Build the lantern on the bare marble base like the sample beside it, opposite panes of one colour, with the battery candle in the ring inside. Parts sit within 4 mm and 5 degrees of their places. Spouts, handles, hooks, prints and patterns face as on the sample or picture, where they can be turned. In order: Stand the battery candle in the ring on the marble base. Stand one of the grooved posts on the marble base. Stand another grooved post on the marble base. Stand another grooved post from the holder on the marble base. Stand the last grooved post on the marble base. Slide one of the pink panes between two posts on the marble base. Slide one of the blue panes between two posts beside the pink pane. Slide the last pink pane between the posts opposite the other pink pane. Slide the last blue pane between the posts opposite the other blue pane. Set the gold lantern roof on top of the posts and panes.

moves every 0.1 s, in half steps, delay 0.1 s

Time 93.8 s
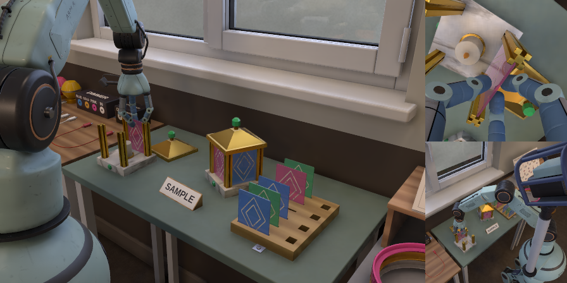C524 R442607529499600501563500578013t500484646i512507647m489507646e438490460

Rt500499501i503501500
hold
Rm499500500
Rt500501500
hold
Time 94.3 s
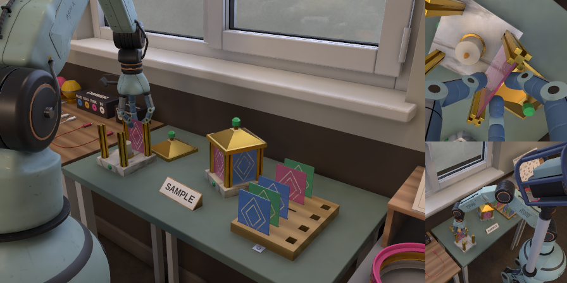C524 R442606529499600501563500578023t500481647i517509647m483510647e438490460

hold
R500488500
R500474500
R502466496
R508468490
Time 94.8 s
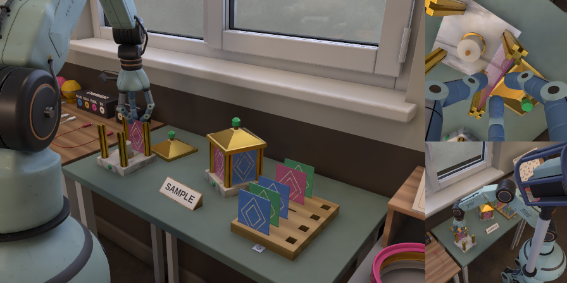C524 R442603529499600501563500578022t500481647i517509647m483510647e438489459

R522472474
R537476455
R551480437
R561486425
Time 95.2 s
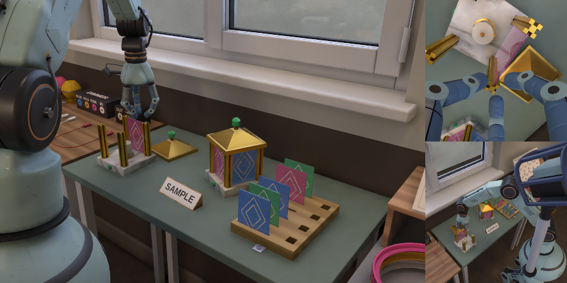C524 R448597522499600501563500578022t500481647i517509647m483510647e440483454

R565490421
R565492421
R567494417498502500500
R567496417
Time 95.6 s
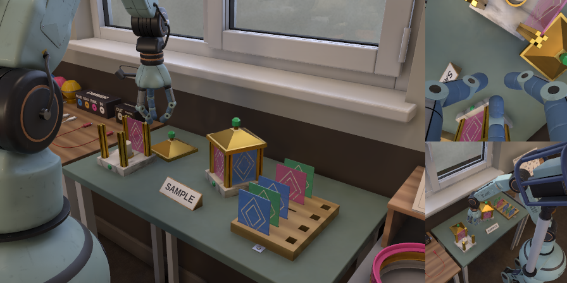C524 R462595504499600501563500578022t500481647i517509647m483510647e446474443

R567498417
R565498421
R567500421
R565502419
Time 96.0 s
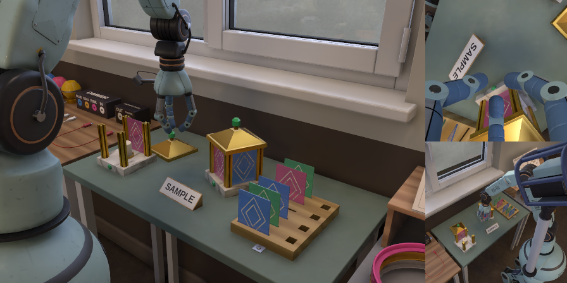C524 R476594486499600501564500577022t500481647i517509647m483510647e451469433

R567502417
R567502419
R565504421
R567506419498502498500
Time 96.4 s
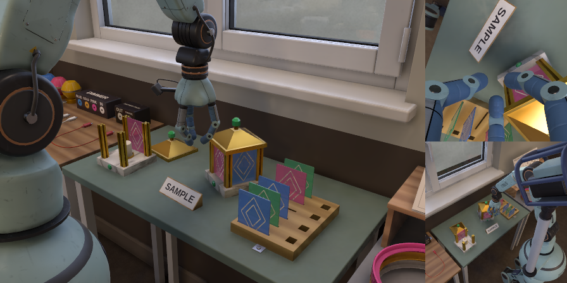C524 R490595468499600501564500577022t500481647i517509647m483510647e456466425

R565506419
R567508417
R567510419
R565512419
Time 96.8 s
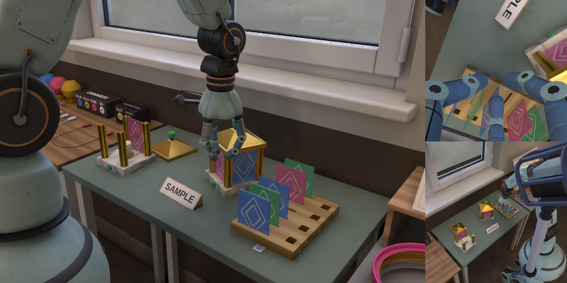C524 R504596450499600501564500577022t500481647i517509647m483510647e461465419

R563514423
R559518429498500498500
R547520443
R533520458
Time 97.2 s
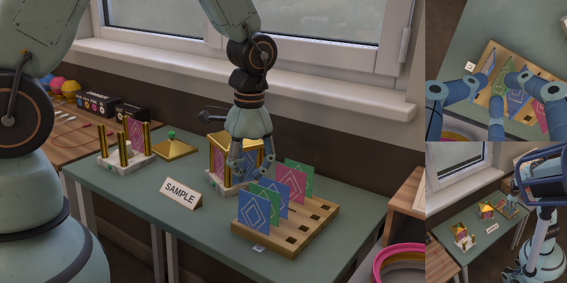C524 R517600434500600500564500577022t500481647i517509647m483510647e469467414

R518520478
R506514492
R500508498
hold
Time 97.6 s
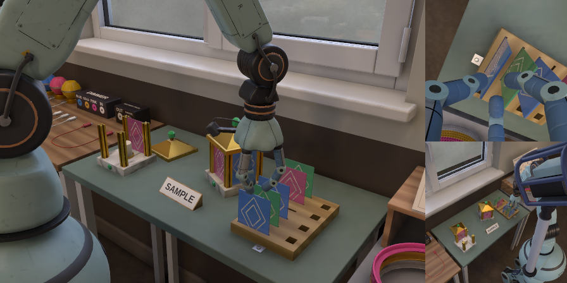C524 R521603430500600500564500577022t500481647i517509647m483510647e474470413

hold
hold
R500508502
R500516502
R500522500
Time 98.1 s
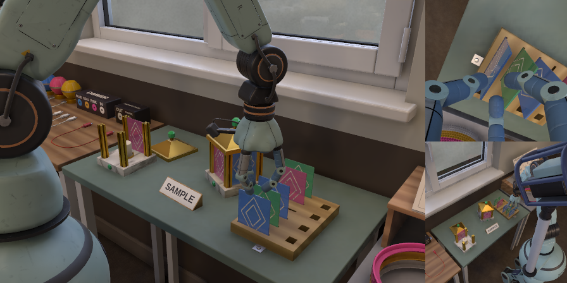C524 R520604430500600500564500577022t500481647i517509647m483510647e474470413

R500526500
R500524500
R500514500
R500506500
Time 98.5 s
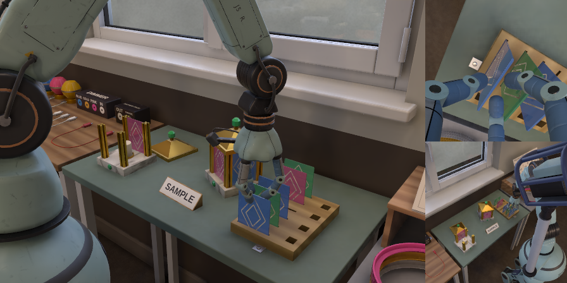C524 R521609430500600500564500577022t500481647i517509647m483510647e477473415

R500502500
hold
hold
Rt500509501i494497501m506496501
hold
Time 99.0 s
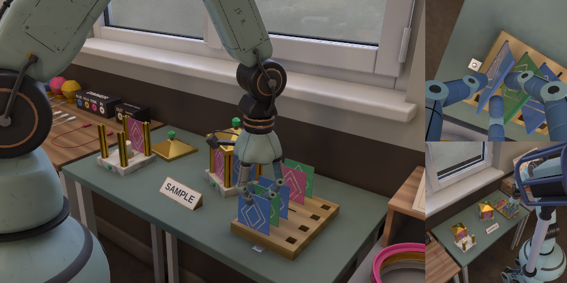C524 R521610430500600500564500577022t500481647i517509647m483510647e478474415

Rt500509500i493496500m506496501
Rt500505499i494496498m506496499
Rt500504498i495497498m506497498
Rt500505497i493495497m508495496
